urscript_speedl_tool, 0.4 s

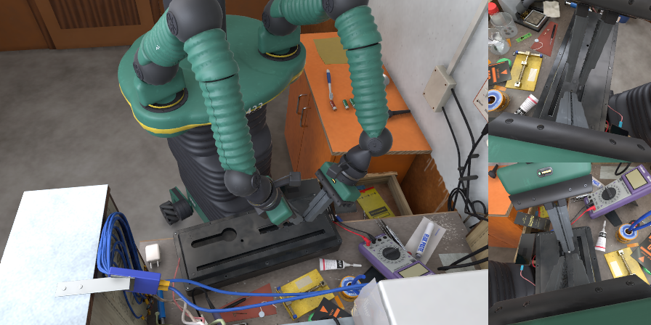R 127 813 491, 51 84 18, 38 -4 -92, 13. L 168 835 506, -48 84 -24, -38 4 92, 1. Base. Camera 942, 0 77 63, 100 0 0

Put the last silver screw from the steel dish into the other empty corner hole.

speedl(in_tool([0.004, 0.000, 0.007, 0.00, 0.00, 0.00]), a=5) # right
rq_move(225) # right
speedl(in_tool([0.000, 0.000, 0.000, 0.00, 0.00, 0.00]), a=5) # left
rq_move(255) # left
set_base([0.000, 0.000, 0.000])
